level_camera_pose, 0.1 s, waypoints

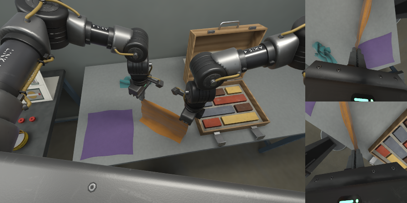R 147 569 270, 0 100 0, 52 0 86, 3. L -52 569 389, -1 100 -1, -52 -1 -85, 2. Base. Head 7 57. Camera 780, 0 84 54, 100 0 0
R537642318500600500552500586003 L487642347499600499448499415002 B500500500 E500500

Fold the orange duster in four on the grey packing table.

R540646322500600499552501586004 L490646352500600500448500415000 E501500
